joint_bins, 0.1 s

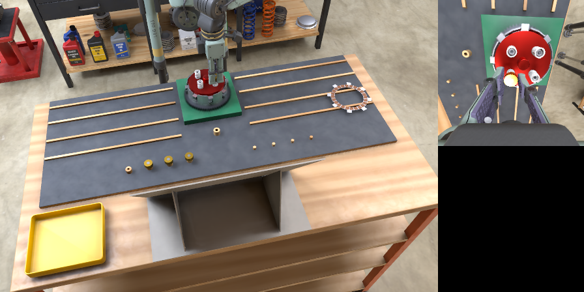R joints -76 115 63 124 55 96 -148, 558 28 139, 0 0 -100, -100 -4 0, 25. Torso joints 563. Base. Camera 1438 -110 926, -60 10 -79, 20 98 -3

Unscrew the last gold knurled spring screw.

128 128 128 128 128 128 128 80 128 128 128 128
